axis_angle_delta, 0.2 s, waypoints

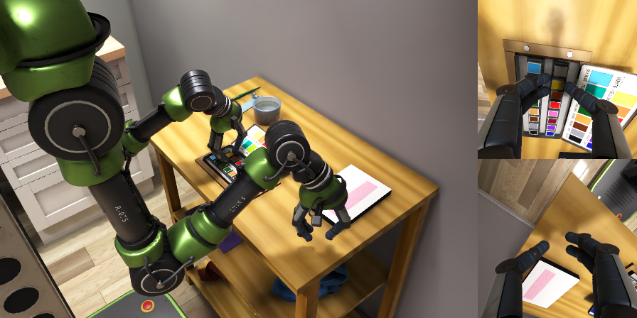R 424 -378 62, 0 0 -100, -65 76 0, 25, tips 0 -21 145, 12 21 147, -12 20 147. L 465 -5 24, 0 0 -100, 100 1 0, 20, tips 0 18 145, 12 -19 146, -12 -19 146. Base. Camera -32 -770 771, 43 63 -65, 79 -61 -6

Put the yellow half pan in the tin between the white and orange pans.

right position: 0.0 0.0 0.0; thumb: 0.0 -0.1 0.0; index: 0.0 0.0 0.0; middle: 0.0 0.0 0.0
left position: 0.1 0.0 0.0; gripper: 2.2; thumb: 0.0 0.1 0.0; index: 0.0 0.0 0.0; middle: 0.0 0.0 0.0
base: 0.0 0.0 0.0
